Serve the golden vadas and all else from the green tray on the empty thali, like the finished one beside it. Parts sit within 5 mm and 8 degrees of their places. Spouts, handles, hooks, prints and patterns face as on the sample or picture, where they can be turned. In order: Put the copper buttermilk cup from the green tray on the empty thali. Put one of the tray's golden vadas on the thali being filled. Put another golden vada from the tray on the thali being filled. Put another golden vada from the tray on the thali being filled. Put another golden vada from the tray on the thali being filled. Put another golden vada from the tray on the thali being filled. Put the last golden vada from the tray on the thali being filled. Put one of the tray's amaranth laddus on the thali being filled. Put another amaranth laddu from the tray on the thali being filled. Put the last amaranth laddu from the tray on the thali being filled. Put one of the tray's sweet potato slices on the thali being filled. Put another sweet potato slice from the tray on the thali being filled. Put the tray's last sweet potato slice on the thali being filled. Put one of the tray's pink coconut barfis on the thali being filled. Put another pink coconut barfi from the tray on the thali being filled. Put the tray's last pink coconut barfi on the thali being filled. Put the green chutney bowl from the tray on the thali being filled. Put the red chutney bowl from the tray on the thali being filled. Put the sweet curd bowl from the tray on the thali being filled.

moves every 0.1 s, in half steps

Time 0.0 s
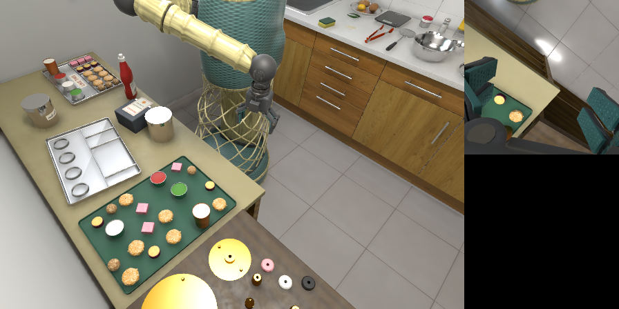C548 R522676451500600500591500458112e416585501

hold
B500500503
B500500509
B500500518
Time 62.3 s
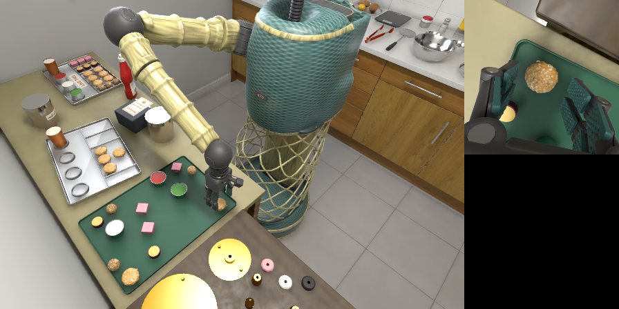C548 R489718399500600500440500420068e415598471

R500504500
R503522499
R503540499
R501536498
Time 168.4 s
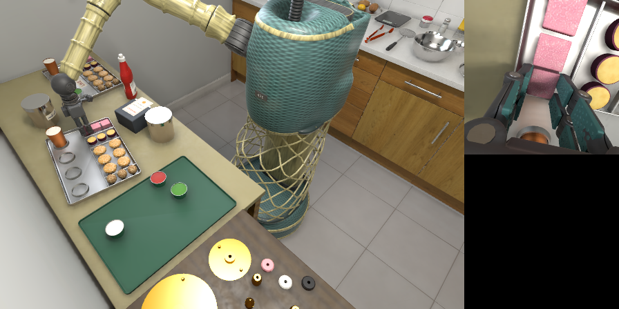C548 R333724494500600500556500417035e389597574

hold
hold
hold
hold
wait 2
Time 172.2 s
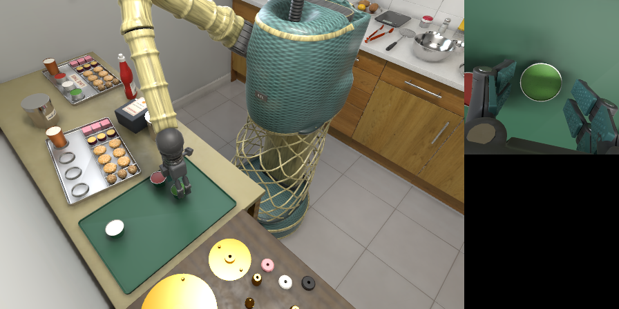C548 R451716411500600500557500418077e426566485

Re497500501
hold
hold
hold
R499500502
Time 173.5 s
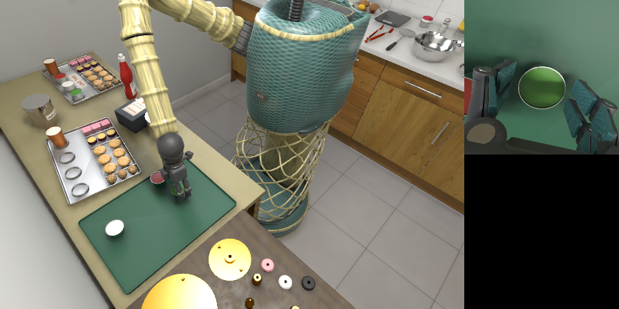C548 R450722411500600500558500419077e425570481

R502510501
hold
hold
R500500500500500500477
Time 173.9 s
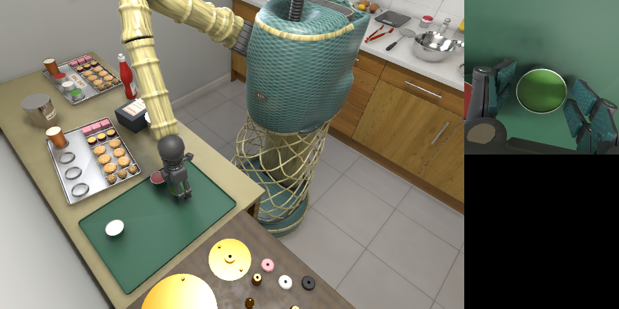C548 R451723411500600500558500419077e425570481

hold
hold
hold
hold
hold
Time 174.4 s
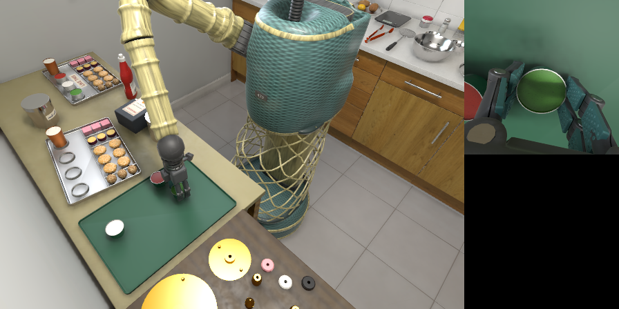C548 R451723411500600500558500419058e425570481

R500480500
R496458501e501474526
R476434502
R452422502
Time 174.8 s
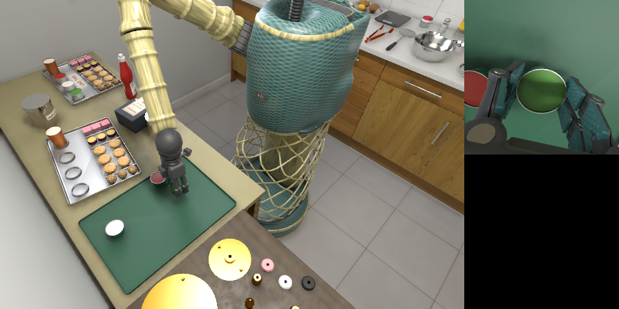C548 R448715412500600500558500419058e424566486

R425436501e464488570
R406460502
R396478500
R393490502e457524542
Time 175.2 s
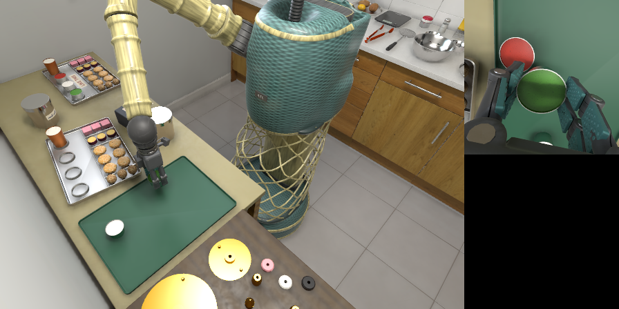C548 R429705412500600500558500419058e415567501

R393498502e464524534
R392498503499502502500e464528534
R394500504e465530532
R393500502e467532526
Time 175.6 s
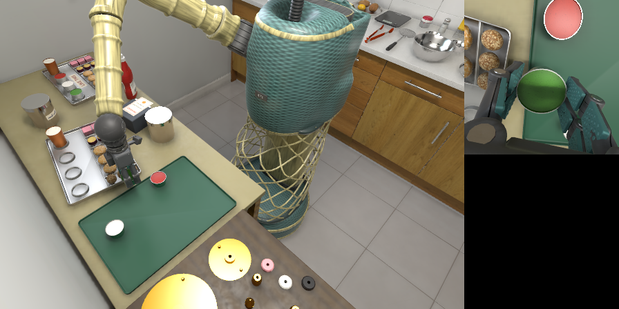C548 R405704412500600500558500418058e406574509

R393500502e471534521
R395500502e474534520
R397502503e475536516
R396504500e476538508
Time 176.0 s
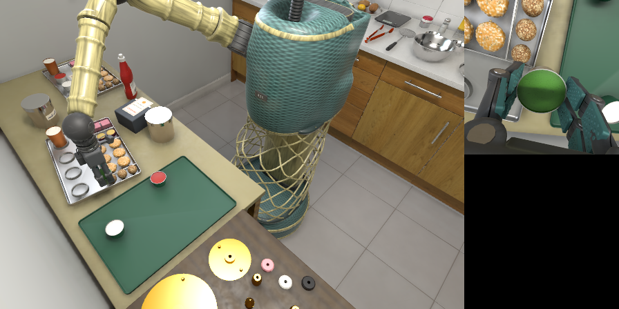C548 R381705413500600500557500418058e399582513

R396512500e478542503
R397520501e477548498
R416534502e481550493
R436542500e485546488
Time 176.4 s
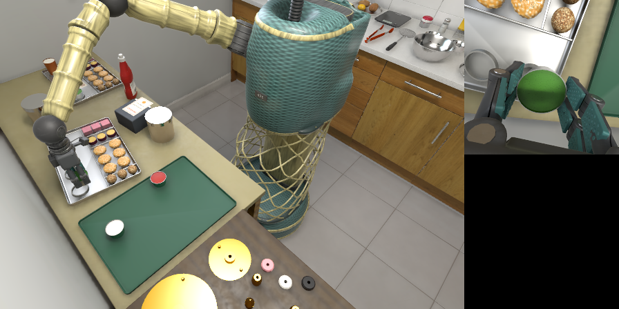C548 R360710413501600500557500418058e394593513

R462542499e490536488
R484532496e495522492
R499518497e498512495
Re501500498
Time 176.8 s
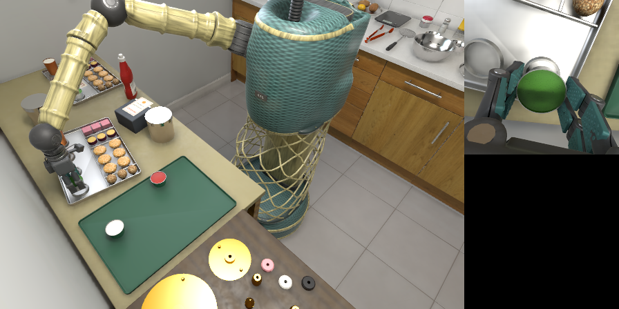C548 R354717413500600500557500418058e393599510

hold
hold
hold
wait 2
R504496499
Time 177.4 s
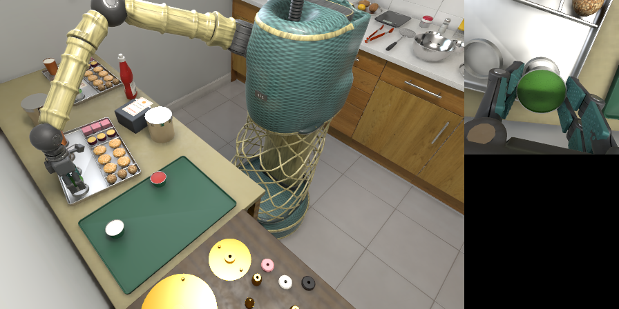C548 R354717413500600500557500418058e393599510

hold
hold
hold
R498516499
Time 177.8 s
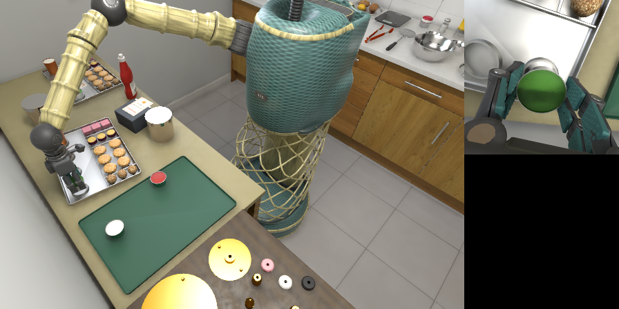C548 R354717413500600500557500418058e393599510

R497532501
R497532501
R500518500497498501511
R503508499
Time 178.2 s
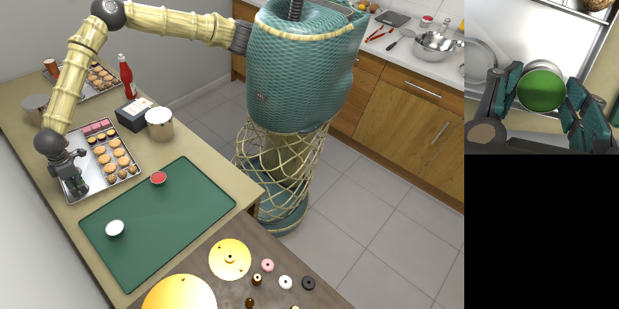C548 R354723413500600499558500419067e392602509

R502500501500500500500
hold
hold
R502500501
hold
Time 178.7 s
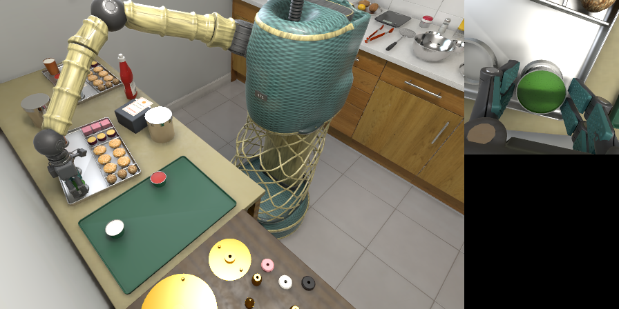C548 R354723413500600499558500419069e392603509

hold
hold
R500474500
R506450500e509468510
R538448505e514450514
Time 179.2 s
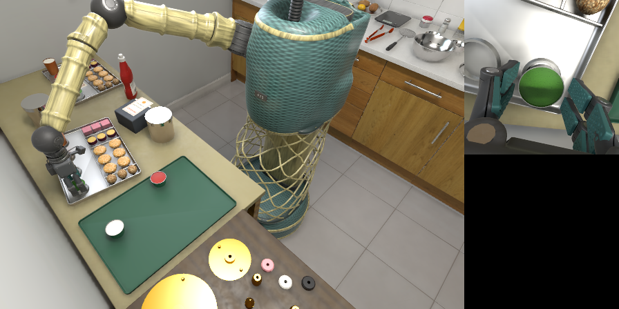C548 R354720413500600499558500418069e392599511

R573464510500500500508
R591480512
R595492513
R597496514e521456501
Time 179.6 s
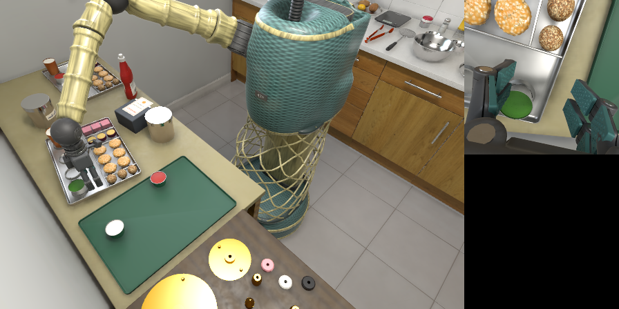C548 R372713416499600499558500418077e396589514

R596498516
R597498514
R597498514
R598500512e527462484
